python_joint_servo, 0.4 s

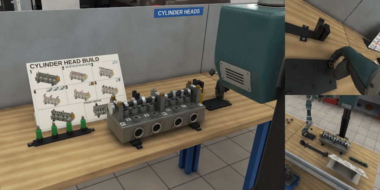R joints 74 61 -118 85 -150 39 -81, 550 -402 24, 1 1 -100, 87 -49 0, 29, tips 15 25 124, 23 69 125, 7 68 125, -10 41 66, -21 39 59. Torso joints 847. Base. Camera -424 635 640, 79 -45 -42, -48 -88 3
arm.servo_j([1.292, 1.062, -2.065, 1.477, -2.621, 0.672, -1.408])
arm.gripper.move(0.029)
arm.move_thumb(0.015, 0.025, 0.124)
arm.move_index(0.023, 0.069, 0.125)
arm.move_middle(0.007, 0.068, 0.125)
arm.move_ring(-0.010, 0.041, 0.066)
arm.move_little(-0.021, 0.039, 0.059)
torso.move(0.847)
base.move(0.000, 0.000, 0.000)

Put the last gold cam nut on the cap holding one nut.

arm.servo_j([1.293, 1.063, -2.065, 1.478, -2.621, 0.672, -1.408])
arm.gripper.move(0.015)
arm.move_thumb(0.015, 0.033, 0.124)
arm.move_index(0.023, 0.062, 0.125)
arm.move_middle(0.006, 0.062, 0.125)
arm.move_ring(-0.010, 0.041, 0.065)
